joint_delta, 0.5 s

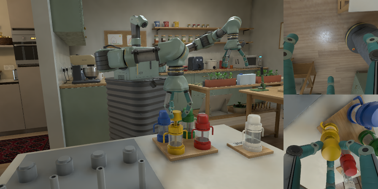R joints 89 42 -84 79 -130 116 90, 577 -298 171, 0 0 -100, 3 100 0, 38, tips 0 -27 146, 24 14 146, -23 13 146. L joints 117 48 -101 82 -119 128 -101, 526 340 336, 0 0 -100, 0 -100 0, 142, tips 0 82 147, 71 -41 147, -71 -41 147. Torso joints 327. Base. Camera 1006 -870 373, -72 67 -17, 68 73 -4

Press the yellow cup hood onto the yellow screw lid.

R491501501497499491500483t500533481i462478471m539478470 B500500500
